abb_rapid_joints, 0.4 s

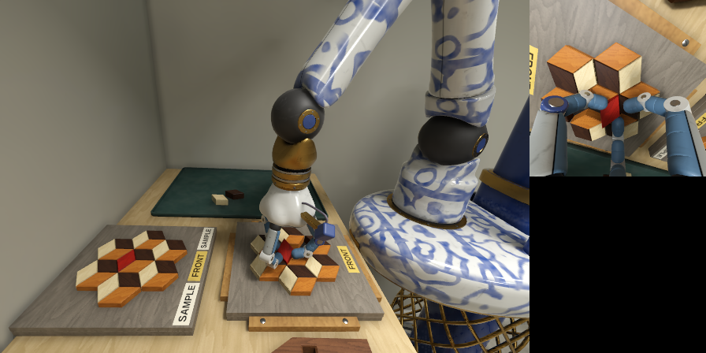R joints -26 22 -6 125 4 34 20, 404 131 30, 0 0 -100, 100 -5 0, 26, tips 0 -24 133, 15 9 130, -19 11 133. Torso joints 511. Base. Camera 462 467 338, -5 -91 -41, -100 3 5
MoveAbsJ [-26.4,21.6,-6.5,124.8,4.4,33.5,19.8], vmax, fine, tool0;
g_MoveTo 26.2;
Set_thumb [0.0,-23.8,133.0];
Set_index [14.9,8.8,130.2];
Set_middle [-19.0,11.5,133.3];
Set_torso [510.8];
Set_base [0.0,0.0,0.0];

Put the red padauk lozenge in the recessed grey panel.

MoveAbsJ [-26.4,22.0,-6.4,124.7,4.5,33.3,19.8], vmax, fine, tool0;
g_MoveTo 11.3;
Set_thumb [0.0,-20.3,130.4];
Set_index [14.7,8.6,130.1];
Set_middle [-15.3,5.7,130.4];
Set_base [-0.1,-0.2,0.0];
